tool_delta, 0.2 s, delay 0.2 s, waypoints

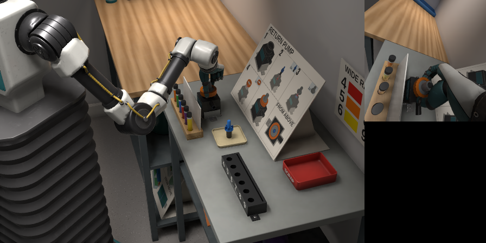R 32 1001 1606, 1 100 -1, 19 1 98, 51, tips 14 14 124, 24 80 125, 6 80 125, -10 42 57, -22 41 51. Base. Camera 1098, -3 58 82, 100 6 0

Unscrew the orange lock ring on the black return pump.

R500500498499500374486t502511499i499494500m500494499r501499500l500500499 B500500500
